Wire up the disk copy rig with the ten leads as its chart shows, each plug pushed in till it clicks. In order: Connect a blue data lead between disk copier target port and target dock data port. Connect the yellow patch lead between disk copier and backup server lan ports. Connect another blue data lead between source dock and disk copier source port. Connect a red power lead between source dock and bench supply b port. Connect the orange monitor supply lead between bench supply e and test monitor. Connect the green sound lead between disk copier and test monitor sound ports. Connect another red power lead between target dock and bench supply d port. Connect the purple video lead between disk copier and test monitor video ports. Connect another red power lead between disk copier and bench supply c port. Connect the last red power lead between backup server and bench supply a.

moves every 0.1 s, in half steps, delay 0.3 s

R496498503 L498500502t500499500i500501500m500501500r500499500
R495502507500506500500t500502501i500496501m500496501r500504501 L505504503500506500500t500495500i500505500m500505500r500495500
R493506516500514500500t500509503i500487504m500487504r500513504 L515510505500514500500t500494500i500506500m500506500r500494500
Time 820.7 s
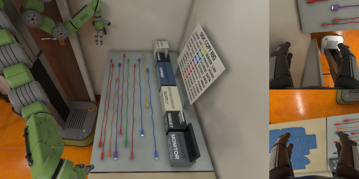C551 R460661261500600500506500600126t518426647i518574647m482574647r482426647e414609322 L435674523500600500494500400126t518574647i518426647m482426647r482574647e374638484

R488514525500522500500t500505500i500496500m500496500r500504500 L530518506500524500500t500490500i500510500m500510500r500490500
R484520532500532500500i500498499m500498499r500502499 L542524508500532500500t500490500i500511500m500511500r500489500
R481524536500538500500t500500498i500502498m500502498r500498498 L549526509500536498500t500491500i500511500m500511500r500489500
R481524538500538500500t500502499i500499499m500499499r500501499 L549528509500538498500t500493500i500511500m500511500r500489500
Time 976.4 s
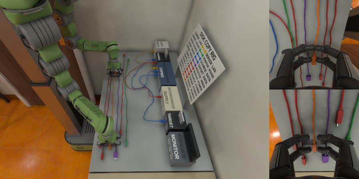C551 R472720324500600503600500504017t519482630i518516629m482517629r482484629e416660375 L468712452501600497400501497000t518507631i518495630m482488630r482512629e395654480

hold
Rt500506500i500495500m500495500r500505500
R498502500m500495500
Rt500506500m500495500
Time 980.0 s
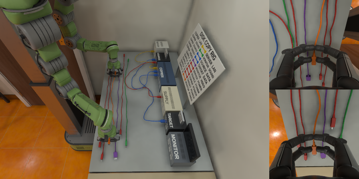C551 R472712328500600503600499504000t519493631i518506631m482512629r482488630e414660376 L468711452501600497400501497000t518507631i518495630m482488630r482512629e395654480

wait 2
R497494516 L500492500
R497488532 L500486500
R496484548 L498482502
R496482554 L498480502
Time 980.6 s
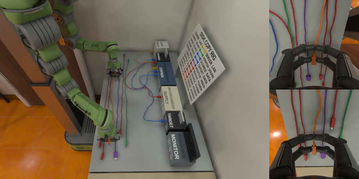C551 R472711328500600503600500504000t519493631i518506631m482512629r482488630e414660376 L468711452501600497400501497000t518507631i518495630m482488630r482512629e395654480

R496484548 L498482502
R497488534 L500486500
R497494516 L500492500
hold
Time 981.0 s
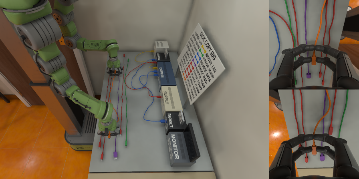C551 R472708338500600502600500504000t519493631i518506631m482512629r482488630e408659380 L468708452501600497400501497000t518507631i518495630m482488630r482512629e395654480

R500500500
hold
hold
B500499500
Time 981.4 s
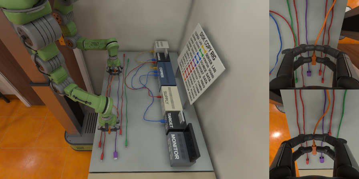C551 R471707341500600503600500504000t519493631i518506631m482512629r482488630e407659380 L468706452501600497400501497000t518507631i518495630m482488630r482512629e396654480

B501493500
B502482500
B503470500
B505458500
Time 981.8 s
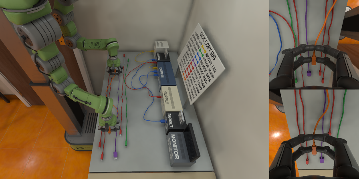C551 R472707341500600503600500504000t519493631i518506631m482512629r482488630e408659379 L468706452501600497400501497000t518507631i518495630m482488630r482512629e396654479

B506449500
B507444500
R500500498 B507443499
B506445499
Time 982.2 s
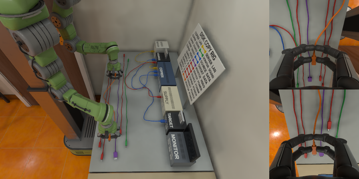C551 R474707325500600502600499504000t519493631i518506631m482512629r482488630e410659363 L470706436501600497400501497000t518507631i518495630m482488630r482512629e398654463

B506449500
B505458500
B504468500
B502480500
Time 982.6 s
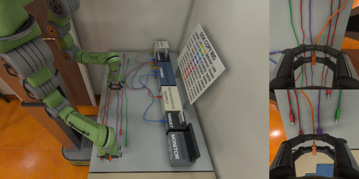C551 R477707303500600503600500504000t519493631i518506631m482512629r482488630e412659345 L474706414501600497400500497000t518507631i518495630m482488630r482512629e401654445

Lt500484487
hold
hold
hold
